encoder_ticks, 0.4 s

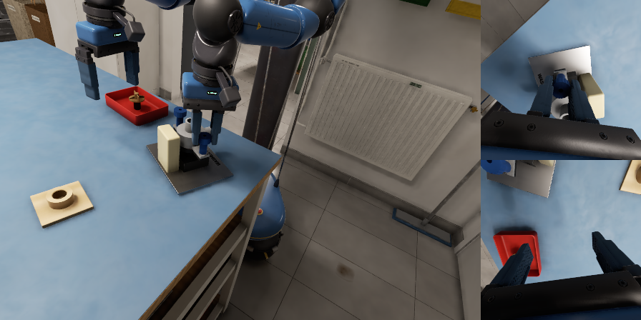R joints -7 32 73 0 -106 99, 617 -153 147, 0 0 -100, 100 -5 0, 94. L joints -15 33 65 0 -98 -127, 611 72 110, 0 0 -100, 62 -79 0, 27. Torso joints 804. Base. Camera 1021 282 418, -76 -23 -61, -41 89 17
1972,2414,2883,2047,846,3180,94,1875,2429,2782,2047,932,605,27,804,0,0,2048

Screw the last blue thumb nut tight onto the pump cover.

1972,2414,2883,2047,846,3180,94,1875,2430,2782,2047,932,174,42,805,0,0,2048
